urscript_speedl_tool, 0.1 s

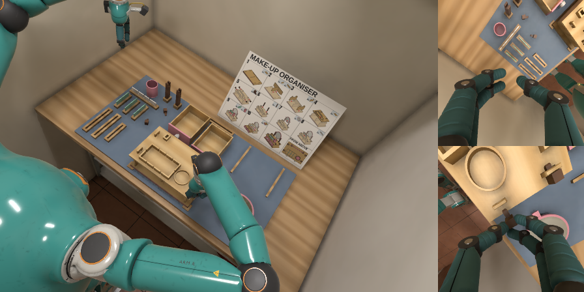R 100 897 382, 4 99 10, 89 -8 45, 0, tips 0 -11 145, 12 13 147, -12 1 143. L -195 695 810, -1 100 0, 8 0 -100, 16, tips 0 17 145, 12 -16 146, -12 -16 146. Base. Camera 1020, 15 84 53, 98 -17 0

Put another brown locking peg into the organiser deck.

speedl(in_tool([0.012, -0.017, 0.028, 0.00, 0.00, 0.00]), a=5) # right
rq_move(255) # right
set_thumb([0.000, 0.000, 0.000]) # right
set_index([0.000, 0.000, 0.000]) # right
set_middle([0.000, 0.000, 0.000]) # right
speedl(in_tool([0.000, 0.000, 0.000, 0.00, 0.00, 0.00]), a=5) # left
rq_move(222) # left
set_thumb([0.000, 0.000, 0.000]) # left
set_index([0.000, 0.000, 0.000]) # left
set_middle([0.000, 0.000, 0.000]) # left
set_base([0.000, 0.000, 0.00])
